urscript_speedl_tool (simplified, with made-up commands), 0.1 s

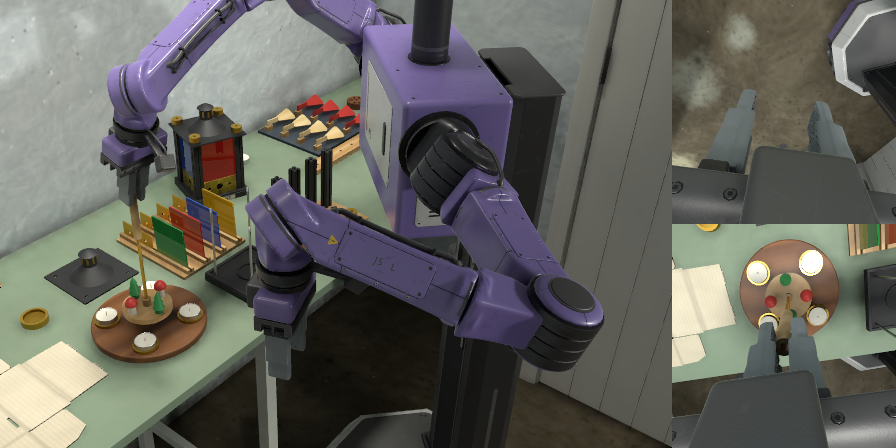R -325 700 1141, -19 97 15, 62 0 78, 13. L -50 716 775, 0 100 0, 29 0 96, 46. Base. Camera 986, 1 55 83, 100 -2 0

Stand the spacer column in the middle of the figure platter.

right: speedl(in_tool([-0.004, 0.000, 0.015, 0.00, 0.00, 0.00]), a=5)
right: rq_move(233)
left: speedl(in_tool([0.000, 0.000, 0.000, 0.00, 0.00, 0.00]), a=5)
left: rq_move(131)
set_base([0.000, 0.000, 0.00])
